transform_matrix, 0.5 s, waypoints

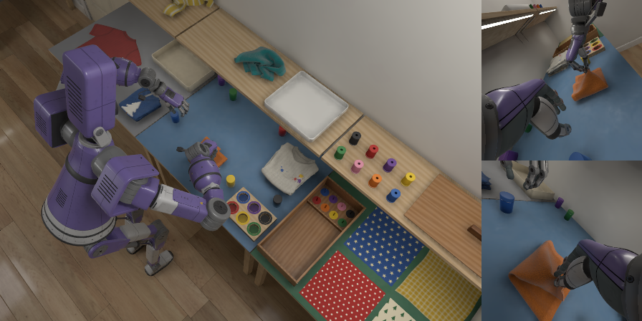R 445 -107 796, -4 -1 -100, 94 35 -4, 0, tips 16 38 126, 23 52 126, 4 51 126, -13 47 122. L 480 126 865, 8 -8 -99, -42 90 -11, 29, tips 15 -25 124, 21 -69 125, 4 -69 125, -13 -69 122. Base. Camera -50 -808 2353, 33 33 -88, 71 -70 1
right matrix: -0.346 0.937 -0.041 0.445 0.938 0.345 -0.014 -0.107 0.001 -0.044 -0.999 0.796; gripper: 0.000; thumb: 0.016 0.038 0.126; index: 0.023 0.052 0.126; middle: 0.004 0.051 0.126; ring: -0.013 0.047 0.122
left matrix: -0.906 -0.417 0.076 0.480 -0.422 0.903 -0.083 0.126 -0.034 -0.107 -0.994 0.865; gripper: 0.029; thumb: 0.015 -0.025 0.124; index: 0.021 -0.069 0.125; middle: 0.004 -0.069 0.125; ring: -0.013 -0.069 0.122
base: 0.000 0.000 0.000

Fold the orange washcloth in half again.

right matrix: -0.135 0.983 0.121 0.409 0.991 0.134 0.015 -0.136 -0.001 0.122 -0.993 0.783; thumb: 0.017 0.060 0.117; index: 0.020 0.039 0.121; middle: 0.005 0.043 0.122
left matrix: -0.906 -0.417 0.076 0.480 -0.422 0.903 -0.082 0.125 -0.035 -0.107 -0.994 0.865; thumb: 0.015 -0.024 0.124
base: -0.001 -0.001 0.000
